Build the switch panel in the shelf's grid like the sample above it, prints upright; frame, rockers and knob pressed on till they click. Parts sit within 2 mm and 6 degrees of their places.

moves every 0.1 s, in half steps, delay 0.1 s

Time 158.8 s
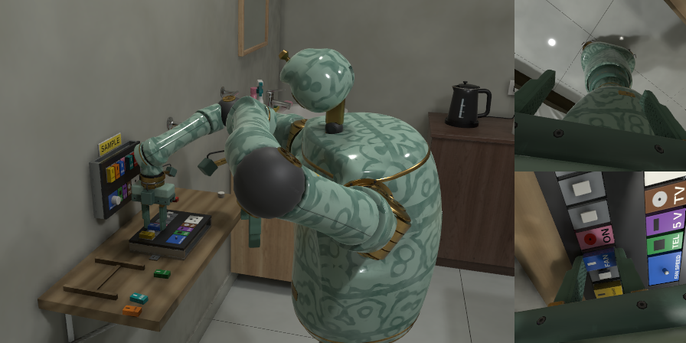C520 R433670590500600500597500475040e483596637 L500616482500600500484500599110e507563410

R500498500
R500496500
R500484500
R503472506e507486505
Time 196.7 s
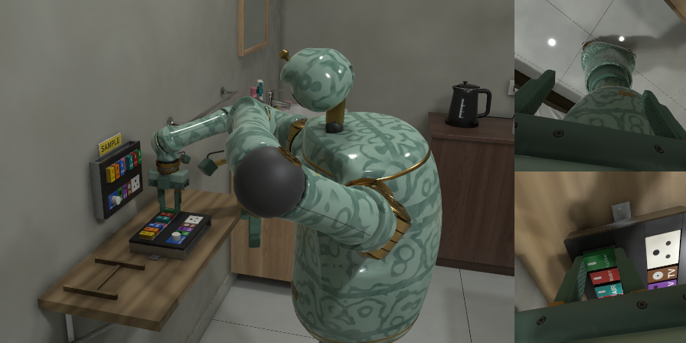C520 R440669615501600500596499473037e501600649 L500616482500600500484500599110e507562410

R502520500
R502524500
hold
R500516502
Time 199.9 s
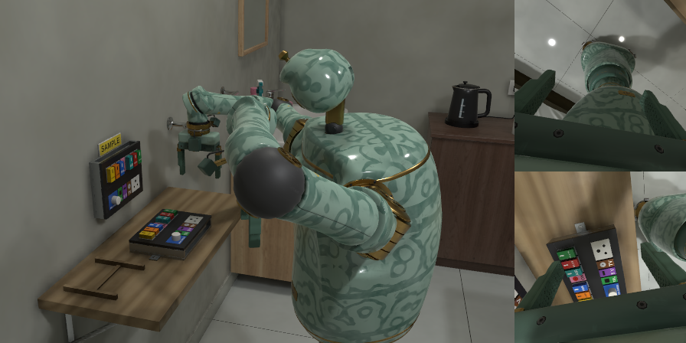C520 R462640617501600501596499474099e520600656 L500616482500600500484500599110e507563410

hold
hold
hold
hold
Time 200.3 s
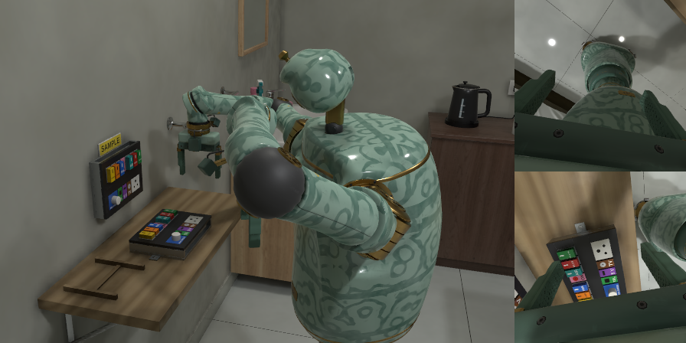C520 R462640617501600501596499474099e520600656 L500616482500600500484500599110e507563410

done
